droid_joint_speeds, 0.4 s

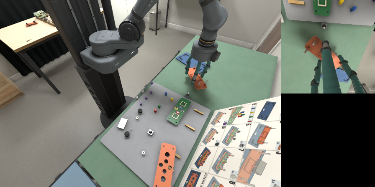R joints -33 13 29 116 -10 40 54, 507 207 66, 1 1 -100, -70 -72 -2, 81. Torso joints 720. Base. Camera 605 -362 572, -41 47 -78, 79 61 -5

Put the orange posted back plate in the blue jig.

[-0.23, -0.24, 0.04, -0.04, 0.00, -0.02, -0.20, 0.45, 0.000, 0.000, 0.000, 0.000]
